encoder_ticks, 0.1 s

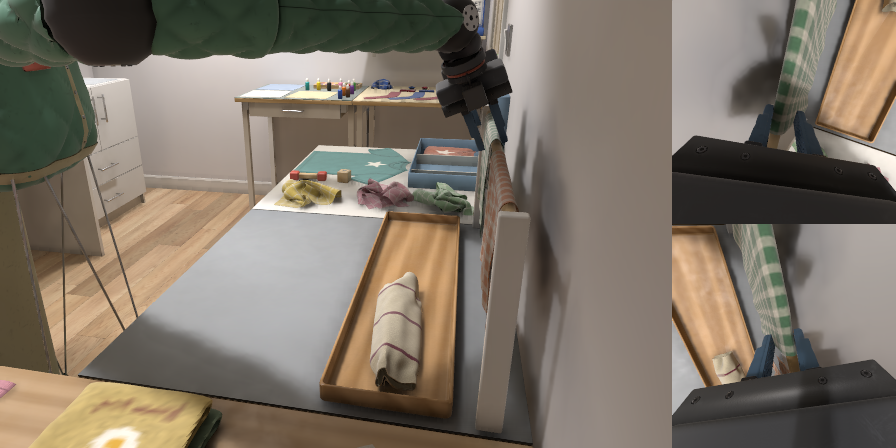R joints 94 31 -96 76 -97 63 -39, 1031 -131 278, 41 16 -90, 91 -9 40, 29. L joints 90 26 -89 69 -95 64 -54, 1053 73 277, 37 -25 -90, -91 9 -40, 30. Torso joints 715. Base. Camera 875 -1063 494, -11 92 -38, 99 12 -1
3123,2402,955,2918,943,2765,1609,29,3074,2341,1035,2838,963,2780,1437,30,715,0,0,2048

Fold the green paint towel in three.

3121,2400,959,2908,954,2768,1599,28,3075,2335,1037,2827,971,2787,1430,29,715,0,0,2048
